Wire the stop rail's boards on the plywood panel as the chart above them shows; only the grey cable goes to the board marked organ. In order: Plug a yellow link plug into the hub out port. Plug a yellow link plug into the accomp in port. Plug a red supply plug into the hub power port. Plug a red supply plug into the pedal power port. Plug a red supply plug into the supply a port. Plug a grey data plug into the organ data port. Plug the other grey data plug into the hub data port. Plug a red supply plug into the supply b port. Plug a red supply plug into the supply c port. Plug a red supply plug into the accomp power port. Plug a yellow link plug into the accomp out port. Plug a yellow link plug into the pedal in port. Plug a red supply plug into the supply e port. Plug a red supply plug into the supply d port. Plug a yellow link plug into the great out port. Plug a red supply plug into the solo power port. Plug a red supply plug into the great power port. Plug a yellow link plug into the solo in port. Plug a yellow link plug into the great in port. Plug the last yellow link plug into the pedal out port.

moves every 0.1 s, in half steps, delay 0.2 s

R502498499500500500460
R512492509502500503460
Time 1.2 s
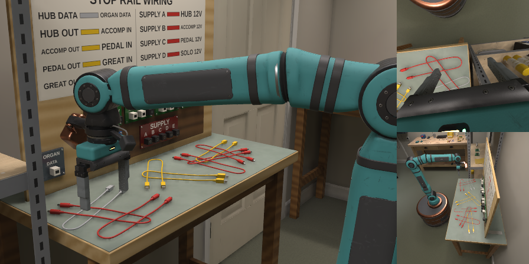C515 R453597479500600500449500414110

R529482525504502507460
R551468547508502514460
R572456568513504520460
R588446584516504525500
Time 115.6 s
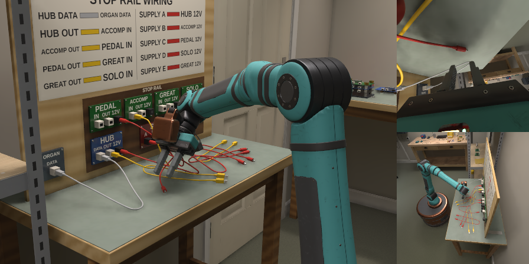C515 R477612554463570440585500448032

R502512496500498500515
R502528496500496500500
R502544496500494500500
R501550497
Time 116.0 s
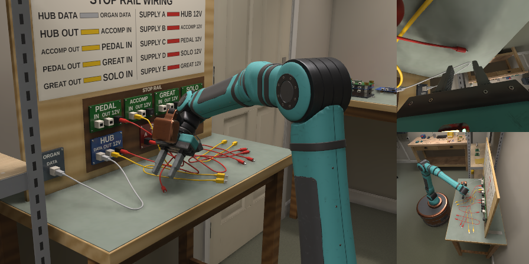C515 R477613554463570439585500448047

R501544497
R501534497
R501520497
R501510497
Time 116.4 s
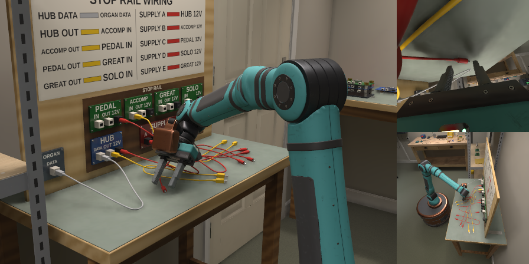C515 R477621554464570439587500450047

hold
hold
hold
R501498497502500499460
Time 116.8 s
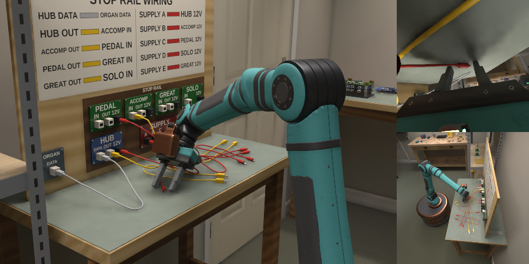C515 R477623554464570438587500450047

R501496497502500499460
R501496497500500500460
R501498497500500500475
hold
hold
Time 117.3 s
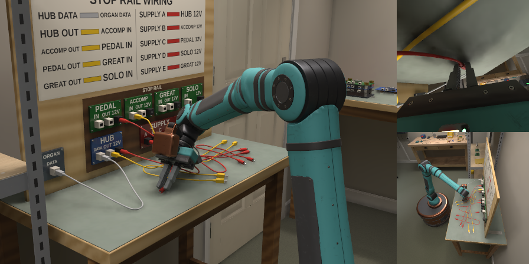C515 R477623554465571439587500450011

R501494497
R501480497
R503458498
R510424497
R519400496500502500500
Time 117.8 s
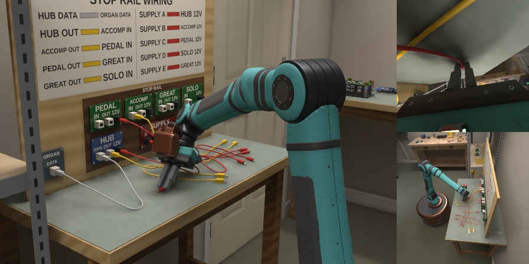C515 R477622554465571439587500450011

R535400508500514500500
R550412522500528500500
R558438535500540500500
R560456544500546500500
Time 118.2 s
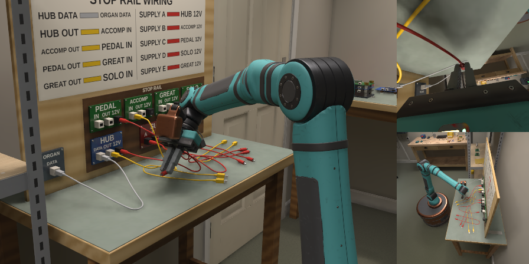C515 R480608554463571440585500447011

R557470547501550502500
R557478552501552502500
R556482555501552501500
R553484561500552500500
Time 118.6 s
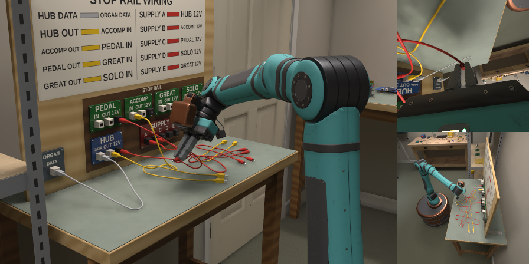C515 R489602561449570450570500428011

R547488567500552500500
R543490572501552498500
R536490577501552498500
R530492579503552499500
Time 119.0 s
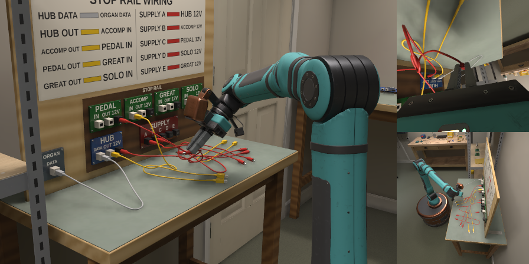C515 R497600571437570466547500412011

R522494583502552501500
R518496586502552501500
R512498588502552500500
R506500589502552500500
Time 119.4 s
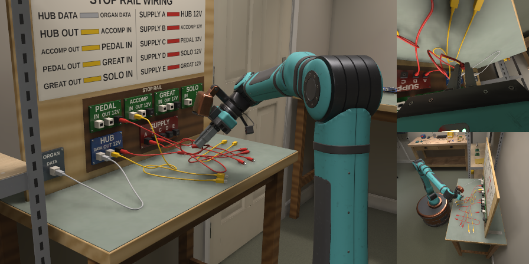C515 R501599584431570484522500402011

R498502586502552500500
R490504586500552500500
R480508582500552500500
R469510579502552500500
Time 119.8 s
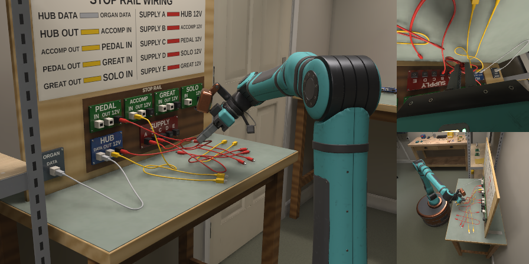C515 R502599597429571504494500400011

R459514571502552500500
R451514565502552501500
R447516560502552501500
R443518558503550501500
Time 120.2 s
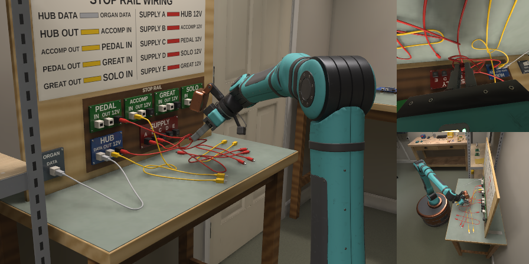C515 R498601610433571523467499405011

R440518557502542499500
R439518554502532499500
R445514544502520499500
R455510534
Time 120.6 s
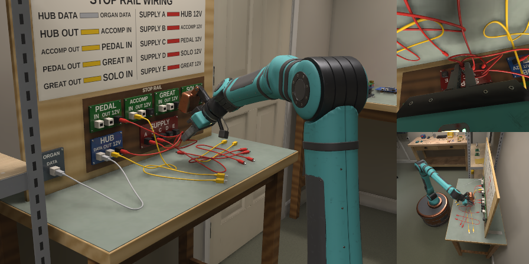C515 R489605619441571539445499417011

R471506518
R484502509501502502500
R494498502
hold
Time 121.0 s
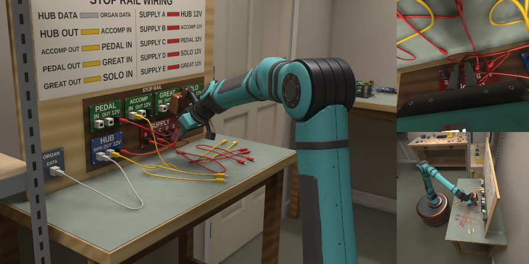C515 R483607625444571543440500420011

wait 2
R492496503501498502500
R484496509501496502500
R480496513
R478498514
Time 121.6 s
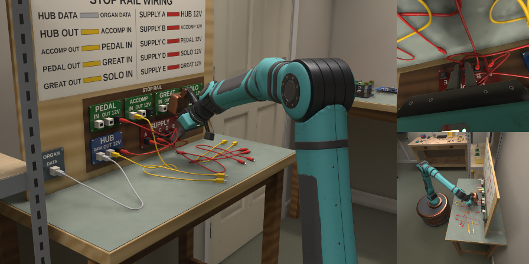C515 R482607625443570543439500420011

R481496512
R484496509
R489496508
R489496508
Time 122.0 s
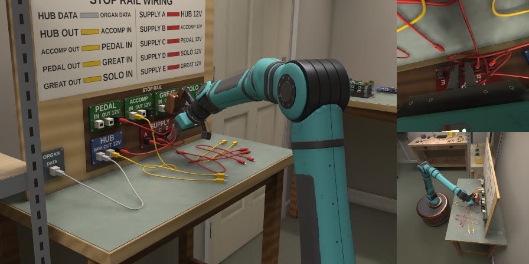C515 R479607628442570542441500420011

R489498508
R487498509503500500500
R486498508504500502500
R484498509
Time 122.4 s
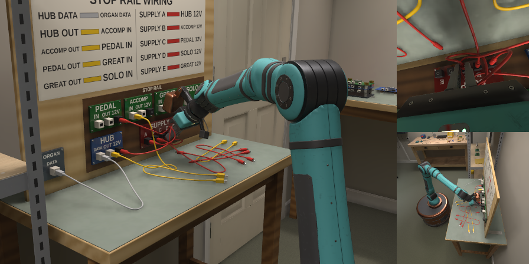C515 R477607629442570542441500419011

R483498510504500505500
R483500510
R484500509
R489498506
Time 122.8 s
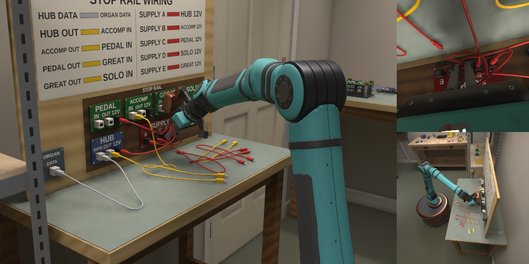C515 R477607630443570542441500419011

R496498501
R502498496501500502500
R504496495
R502496496500500500500
hold
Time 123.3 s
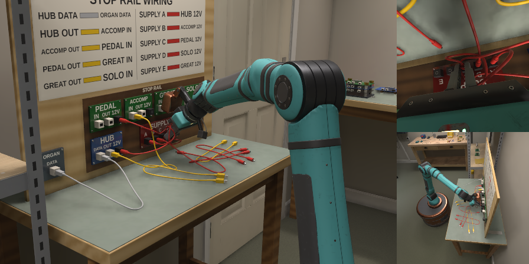C515 R476607630442570543441500420011

R501496494
hold
hold
R501496494500500500515
hold
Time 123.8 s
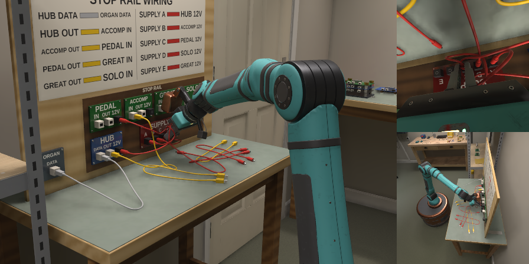C515 R476607630443570543440500420011

hold
R502498499
R506498495
R516494488
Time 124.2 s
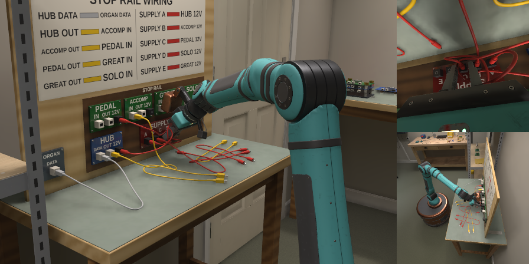C515 R476606629443570543440500420025

R530490477
R548486467499500498500
R563486461495500494500
R575484457489500486500
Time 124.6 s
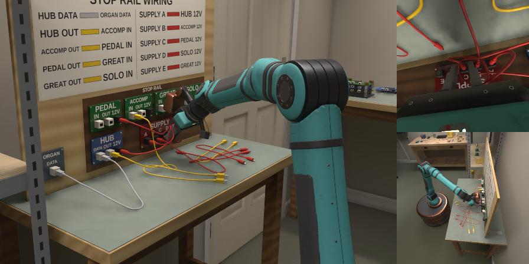C515 R479606628443570543440500420026

R582484456484500479500
R587484455482502476500
R583486458481502474500
R575486464483502478500
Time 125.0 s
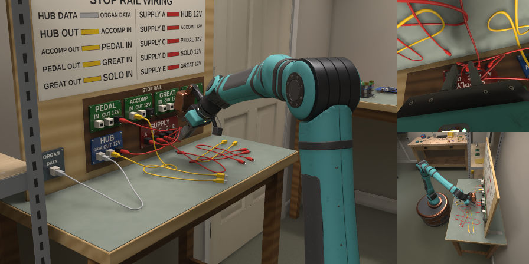C515 R490604622447576539440500420026

R564488469486502481500
R549488475489502486500
R534492482492500489500
hold
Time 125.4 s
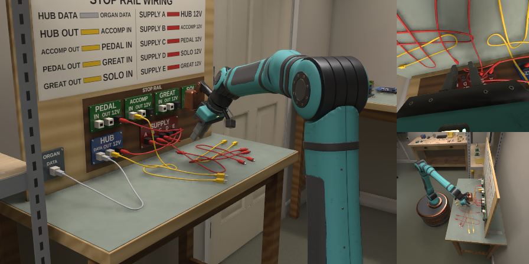C515 R501603617457584533440500420026

R511496494498500497500
hold
hold
hold
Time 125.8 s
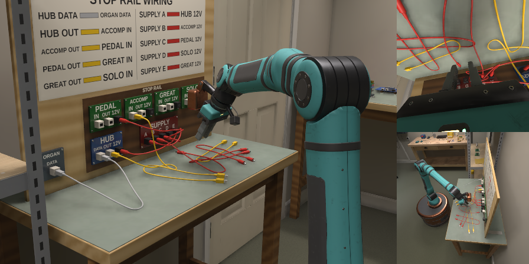C515 R505602615460587530439500420026

hold
R489500511502498503500
R476502528506494508500
R458506550512490516500
R445510566517486522500
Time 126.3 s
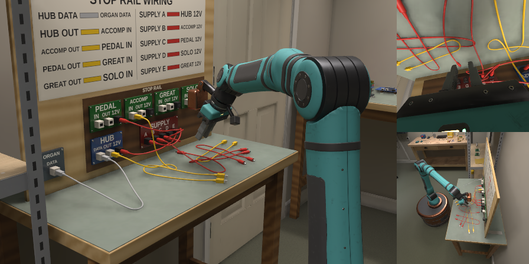C515 R504602616459586531440500420026

R438512577520482530500
R435518582520480532500
R444526575519480533500
R456532562518484529500
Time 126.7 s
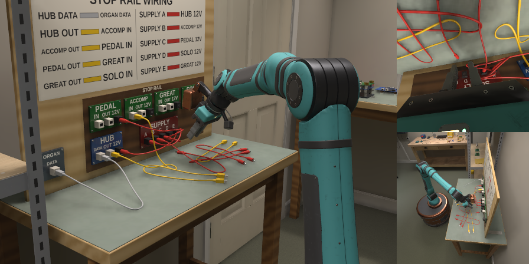C515 R496604626447578533446500416026

R474534543513488522500
R487532526510492515500
R495524512
hold
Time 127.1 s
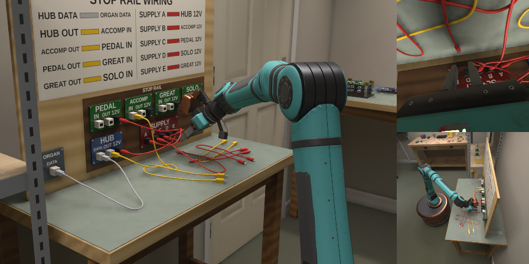C515 R489609636434567534454500411026

hold
R501498497501500502500
hold
hold
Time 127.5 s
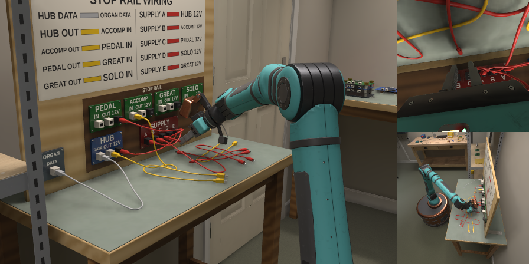C515 R489612637432565535455500411026

hold
R496512502
R491528505500498500500
R489544505
R489550505
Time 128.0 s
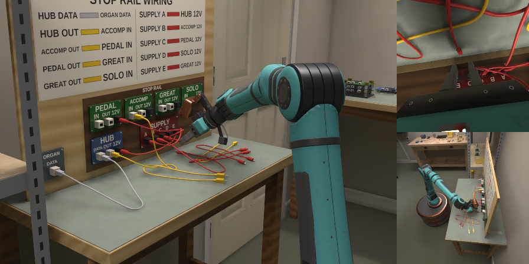C515 R489612637432564535455500411026

R495544503
R497532499
R499518498
R501508497
